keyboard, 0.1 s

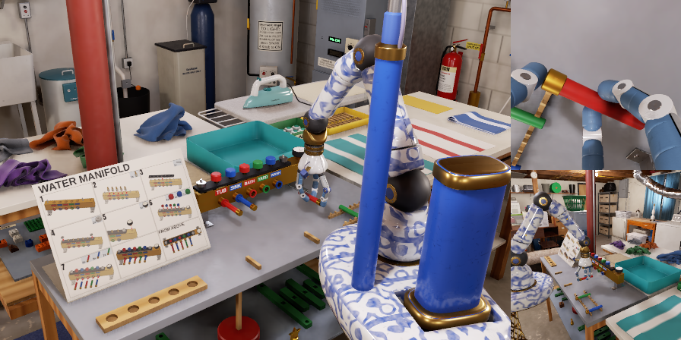R 188 777 1513, 0 100 0, -61 0 79, 38, tips 0 -54 147, 13 3 149, -13 3 149. Base. Camera 856, 1 41 91, 100 -2 0

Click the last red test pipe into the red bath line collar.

> a24 f1 s5 x14
